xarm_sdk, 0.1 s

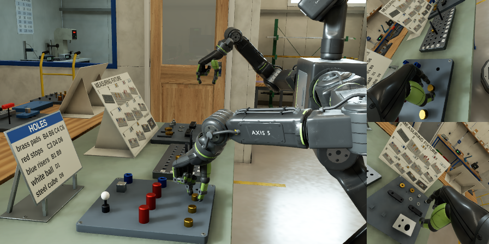R 431 -404 223, 0 0 -100, 100 9 0, 28, tips 15 17 124, 15 76 125, 6 44 75, -10 40 66, -21 39 60. L 389 323 19, -1 1 -100, -70 72 1, 12, tips 16 -27 124, 15 -66 125, 7 -43 74, -10 -40 66, -22 -39 60. Base. Camera 296 1172 399, 14 -96 -22, -99 -15 2
right.set_servo_cartesian([431.5, -403.6, 222.7, 179.7, -0.2, 95.1])
right.set_gripper_position(249)
right.move_thumb(15.2, 16.9, 124.4)
right.move_index(15.1, 76.3, 125.5)
right.move_middle(6.4, 43.9, 74.7)
right.move_ring(-9.8, 40.1, 66.1)
right.move_little(-21.0, 39.5, 59.7)
left.set_servo_cartesian([389.3, 323.2, 19.1, 179.5, 0.0, -135.9])
left.set_gripper_position(109)
left.move_thumb(15.6, -27.4, 124.3)
left.move_index(15.4, -66.3, 125.2)
left.move_middle(6.6, -43.1, 74.4)
left.move_ring(-9.8, -40.2, 65.9)
left.move_little(-21.7, -39.1, 59.6)
base.move(0.0, 0.0, 0.0)

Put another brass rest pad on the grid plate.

right.set_servo_cartesian([431.3, -403.5, 222.8, 179.8, -0.2, 95.1])
right.set_gripper_position(253)
right.move_thumb(14.6, 16.7, 124.7)
right.move_index(15.4, 76.1, 125.4)
right.move_middle(6.4, 44.0, 74.7)
right.move_ring(-9.9, 40.1, 65.4)
right.move_little(-20.7, 39.5, 59.7)
left.set_servo_cartesian([389.3, 322.6, 15.9, 179.6, 0.0, -135.9])
left.set_gripper_position(61)
left.move_thumb(15.1, -31.5, 124.3)
left.move_index(15.4, -62.3, 125.2)
left.move_middle(6.6, -43.2, 74.1)
left.move_little(-21.5, -39.2, 59.2)
base.move(0.0, -0.1, 0.0)
